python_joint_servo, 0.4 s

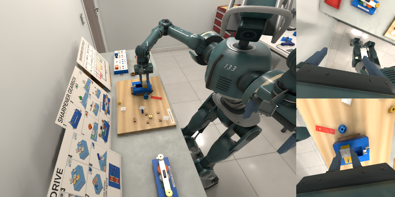R joints 113 66 -116 116 -83 82 -34, 400 -299 103, 0 1 -100, 99 -15 0, 29. L joints 32 127 4 124 139 -101 29, 231 347 335, 0 0 -100, 0 -100 0, 110. Torso joints 377. Base. Camera 595 513 706, -19 -72 -67, -95 29 -5
right.servo_j([1.976, 1.155, -2.022, 2.020, -1.450, 1.428, -0.601])
right.gripper.move(0.029)
left.servo_j([0.552, 2.210, 0.066, 2.158, 2.421, -1.763, 0.508])
left.gripper.move(0.110)
torso.move(0.377)
base.move(0.000, 0.000, 0.000)

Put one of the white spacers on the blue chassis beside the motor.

right.servo_j([1.956, 1.155, -2.029, 2.020, -1.468, 1.406, -0.599])
right.gripper.move(0.023)
